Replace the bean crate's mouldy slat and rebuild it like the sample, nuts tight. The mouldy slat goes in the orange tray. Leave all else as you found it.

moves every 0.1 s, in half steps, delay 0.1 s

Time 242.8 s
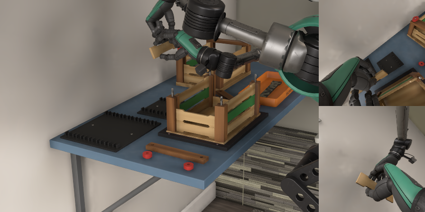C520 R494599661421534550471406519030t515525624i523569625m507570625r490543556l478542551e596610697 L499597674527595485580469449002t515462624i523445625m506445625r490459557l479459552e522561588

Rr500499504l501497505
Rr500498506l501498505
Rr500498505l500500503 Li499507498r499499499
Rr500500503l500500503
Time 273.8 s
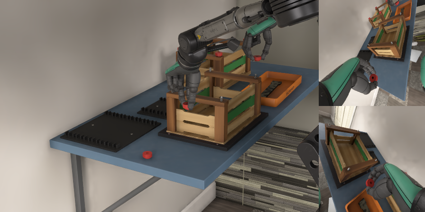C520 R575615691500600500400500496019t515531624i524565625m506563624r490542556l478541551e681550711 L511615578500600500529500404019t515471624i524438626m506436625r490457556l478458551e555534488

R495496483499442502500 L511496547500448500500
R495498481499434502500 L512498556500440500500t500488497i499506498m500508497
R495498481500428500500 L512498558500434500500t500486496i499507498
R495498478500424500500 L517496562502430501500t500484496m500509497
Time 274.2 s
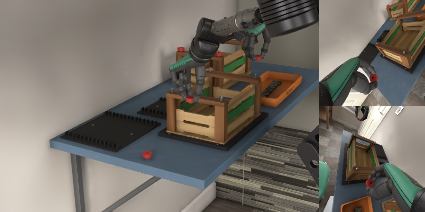C520 R575614688500600500408500460019t515531624i524565625m506563624r490542556l478541551e678552712 L514615587501600499558499418019t515471624i524438625m506436625r490457556l478458551e552539491

R494498475499418502500 L524496563502424501500m500509496
R494498475499416502500 L531496561502422501500
R493498477500414500500 L537496556500420500500t501486496i499506498
R493498477500416500500 L545498552500422500500t501487496i499505498m500508497e458606628
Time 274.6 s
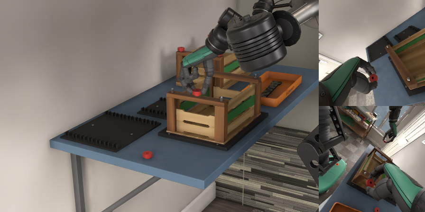C520 R573614682500600500451500413019t515531624i524565625m506563624r490542556l478541551e667560713 L520614601500600501594500465019t514471624i524438625m506436625r490457556l478458551e541558504

R494500475500416500500 L551500549498422499500t501488497i499504499m500507498e472594640
R496500479500428500500 L548500539498436499500e470546623
R498498486500446500500 L540500530498456499500t502486496i499505499m499508497e452470598
R499500489500460500500 L529502521498466499500t501487497e439418579
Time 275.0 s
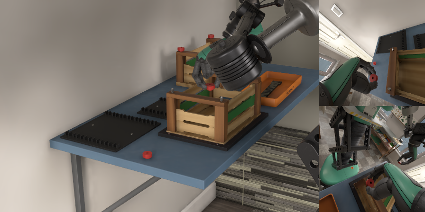C520 R572614677500600500505500400019t515531624i524565625m506563624r490542556l478541551e651566712 L529614610500600501599500514019t514471624i523438626m507436626r490457556l478458551e534575529

R499498489500464500500m500495498r500501499 L523500516497468497500t501489497i500505499m499508497e450408575
R497498487500456500500 L521502515497468497500m500507497e465424572
R495498483500438500500e439500487 L523504516498468499500t501490497i500504498e479442571
R495502478500424500500e429498483 L520506514498474499500i499503499e489462558
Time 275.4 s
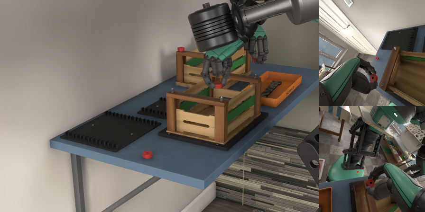C520 R572614675500600500536500407019t515531624i524565625m506563624r490543556l478541551e643568710 L534614614499600501593500537019t514471624i524438626m506436625r490457556l478458551e524559545

R493498474500420500500e426476487 L509502508498486499500t501490498m500506498e496480530
R494502475500428500500e434460493 Lt501487497i499504499m499507497
R497502482500444500500e450460495 L501498498t501489497
R499504489500464500500e468474495 Lm500506497
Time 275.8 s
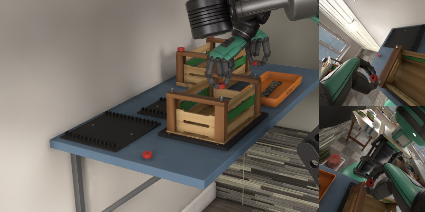C520 R571615670500600500576500435019t515531624i524565625m506563624r490543556l478541551e628563708 L536615616500600500589500546019t514471624i524438626m506436625r490457556l478458551e523554553

R500502497500482500500 Li499504499
R502502501 Lm500506498
hold
hold
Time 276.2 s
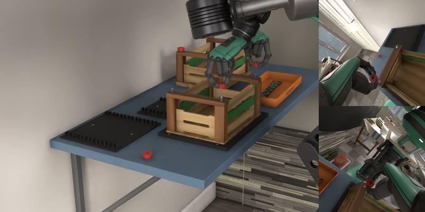C520 R571616669500600500586500449019t515531624i524565625m506563624r490543556l478541551e624560707 L536615616500600500589500545019t515471624i524438626m506436625r490457556l478458551e523554553

R498500499 L500502500
R498504499 L500506500
R499508502 L502510501e499498504
R499508502500502500500e497494500 L503510503e499496504
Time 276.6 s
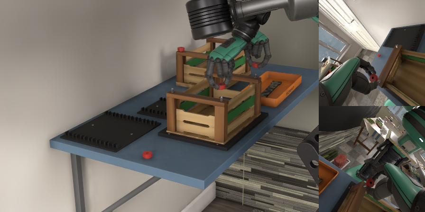C520 R570616669500600500586500448019t515531624i524565625m506563624r490543556l478541551e624560707 L536616616500600500589500545019t515471624i524438626m506436625r490457556l478458551e523555553

R499508502e497492500 L503510503e499496507
R497508500e497494500 L502510501500498500500e499498504
R498510499e497500500 L502512501e499500504
R497510500e497498500 L502510501e499498504
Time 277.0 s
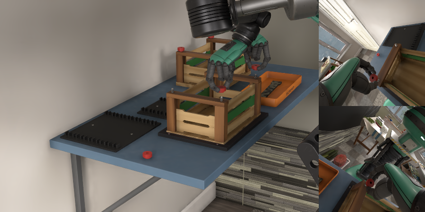C520 R570618669500600500585500448019t515531624i524565625m506563624r490543556l478541551e623560707 L537618616500600500589500546019t515471624i524438626m506436625r490457556l478458551e523554554

R499508502e498498499 L502510501e500498503
R499508502500502500500e498498499 L502510501e500498503
R500508497 L501510498
R502510494 L499510494
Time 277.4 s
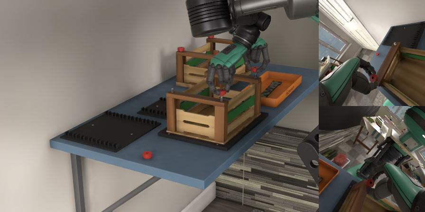C520 R569620670500600500585500447019t515531624i524565625m506563624r490543556l478541551e623559707 L537621616500600500589500546019t515471624i524438626m506436625r490457556l478458551e523554555

R502510494 L498510493
R501510496 L499510494
R500510500 L500508500
L500506500
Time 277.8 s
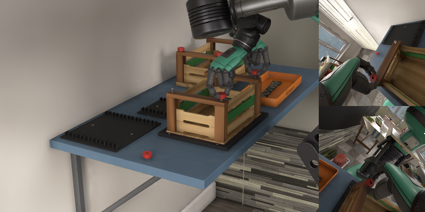C520 R570622668500600500585500447019t515531624i524566625m506563624r490543556l478541551e622560706 L537623615500600500589500546019t515471624i524438626m506436625r490457556l478458551e523554555

R499504502 L500504500
R500500500
hold
Lt500489497m500507497
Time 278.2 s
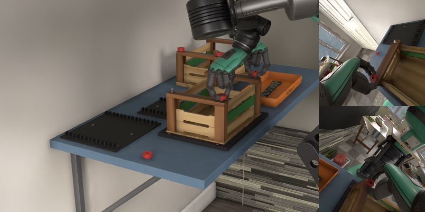C520 R570623669500600500585500447019t515531624i524566625m506563624r490543556l478541551e622561706 L537624616500600500589500546019t515471624i524438626m506436625r490457556l478458551e523555555

R500500500t501519494i498489497m499492498 L500500500t500484496i499507498m500509497
R500504500t502520493i498488496 L502502501t500483495m500509496
R500504500500514500500t502521493i498487497m500490497 L502504501500514500500t500482495i499507498m499510496
R500502500500540500500i499486496 L502504501500542500500
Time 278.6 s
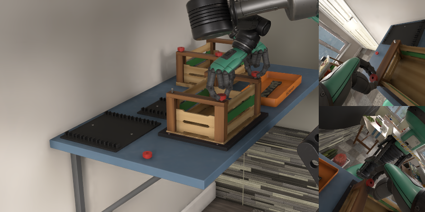C520 R570624669500600500584500446018t515531623i523566625m505563625r490543556l478541551e622561706 L537624616500600500589500546019t515471624i524438626m507436625r490457556l478458551e523555555

R502500501502570501500 L502504501500572500500t501481494i499508497m499511496e493466458
R502500501502594501500 L500504500500596500500t502478493i499509497m500512495
R500500503500608500500e589496530 L500502500500608500500t502476492i498510497m500513495e501452413
R502500504500614500500 L500502500500614500500
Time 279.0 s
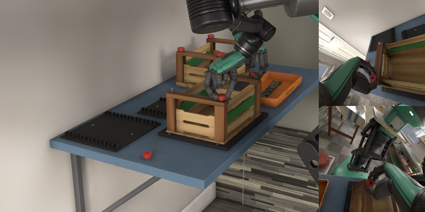C520 R570624669500600501544501410018t514531624i525564625m507563625r490543556l478541551e632562710 L537624616500600500600500492018t514471624i524439625m506437625r490457556l478458551e522549547

R503500503500614500500 L500504500500614500500i498509497e520458395
R503500503500614500500t505522492i497488496m499490496 L503502500500616500500e531474391
R503500503500610500500 L501504498500612500500
R504500501500602500500 L501504498500604500500
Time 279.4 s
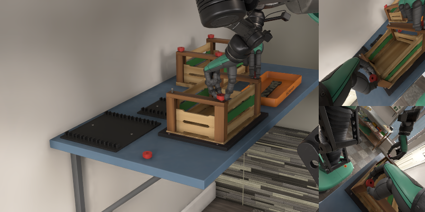C520 R570624670500600501464501407018t514531624i524565625m506563625r490543556l478541551e652559714 L538624616500600499563499422018t515471624i523440625m506437625r490457556l478458551e525541526

R504500501500592500500 L500504500500594500500
R503500500500570500500e534490496 L499504502501572498500e498452509
R503500500500552500500 L499502502501552498500
R503500500500542500500 L500504500500542500500
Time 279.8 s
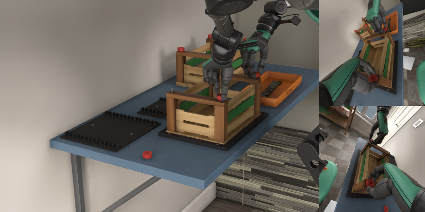C520 R570624670500600500419501442018t514531624i524565625m506563625r490543556l478541551e665556714 L538624616500600500508500400018t515471624i523440625m506438625r490457556l478458551e528533520

R503500500500540500500 L500504500500540500500e493456538
R501500498502538501500 L497504500500540500500e494478526
R501500498503542500500 L497504503500544500500e495520503
R501500498501550498500 L499502502501552498500
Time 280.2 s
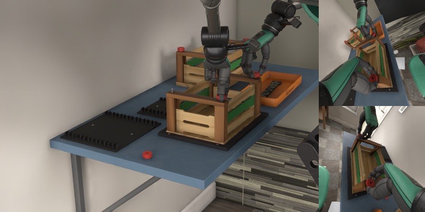C520 R571624670500600500405500468018t514531624i524565625m506563625r490543556l478541551e668556714 L538624616499600500480500402018t516471624i523440625m506438625r490457556l478458551e527525526

R501500498501556498500e498508499 L499502502501558498500e497568485
R501500498501558498500t505521493i498487496e490524497 L499504502501560498500
R503500497501570498500 L499502502501570498500t499475491m500511495
R503500497501592498500 L499502502501592498500
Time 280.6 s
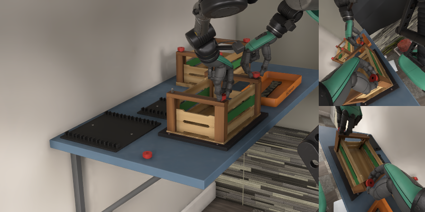C520 R571624669500600500400500502018t515531624i524565625m506563625r490543556l478541551e667558713 L537624616500600500447500415018t516471624i524439625m506438625r490457556l478458551e526536524

R500500497503608500500 L499502502501608498500
R498500496503612500500 L500502503501614498500e479514593
R498498496503598500500 L500502503500598500500
R500498497503570500500e435548469 L500502503500570500500
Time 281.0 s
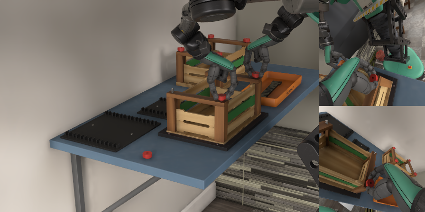C520 R571624669500600500433500574018t515531624i524565625m506562625r490543556l478541551e655572709 L537624615500600500402500480018t516471624i524439625m507437625r490457556l478458551e522541538

R500498497501548498500 L502502504500550500500
R498498496501538498500 L502502504500542500500
R498500496501538498500e459512485 L502502504500538500500
R497500495500538500500e437468508 L502502504500538500500
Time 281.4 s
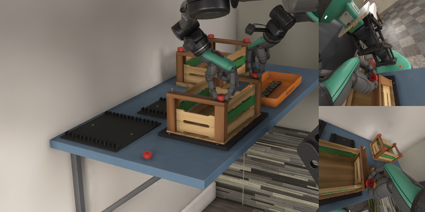C520 R571624669500600500463500593018t515531624i524565625m506562625r490543556l478541551e645581703 L537624615500600500401500515018t516471624i524439625m507437625r490457556l478458551e521542548

R497500495500544500500e407414526 L502502504500546500500
R497500497500556497500e395394518 L500502503500558500500e501496550
R498498499500548497500e421420503 L500502503500550500500
R498498499501526498500 L503502503500526500500
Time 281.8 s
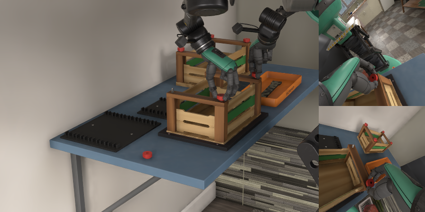C520 R571624668499600500497500600018t515531624i524565625m506563625r490543556l478541551e629567706 L537624615500600500412500548018t516471624i524439625m507437625r490457556l478458551e522541556

hold
L503500503
Rt504520493 Lt498477492i499509497
R499498502t502510497i499494498m500496498 Lt499489497i499504499m500506498
